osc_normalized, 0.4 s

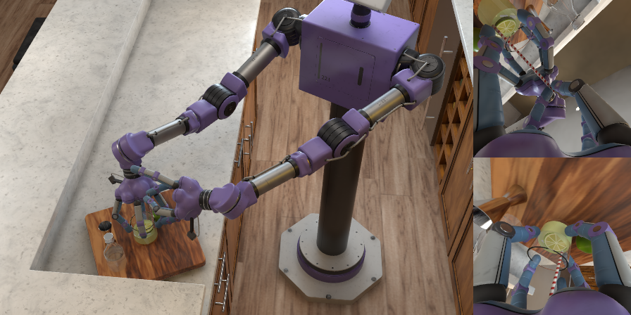R 851 -306 93, 28 29 -92, -70 71 0, 73, tips 0 -46 178, 48 0 178, 0 47 178, -52 0 179. L 833 -261 251, 29 -93 -24, 95 30 -4, 1, tips 0 10 179, 122 0 174, 0 -11 179, -122 0 174. Camera 1589 645 1605, -55 -42 -72, -57 82 -4

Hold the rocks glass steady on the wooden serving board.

[0.000, 0.000, 0.000, 0.000, 0.000, 0.000, 0.40, 0.000, 0.000, 0.000, 0.000, 0.000, 0.000, 0.000, 0.000, 0.000, 0.000, 0.000, 0.000, -0.005, 0.025, -0.073, -0.062, -0.024, -0.002, 1.00, 0.000, 0.000, 0.000, 0.000, 0.000, 0.000, 0.000, 0.000, 0.000, 0.000, 0.000, 0.000]
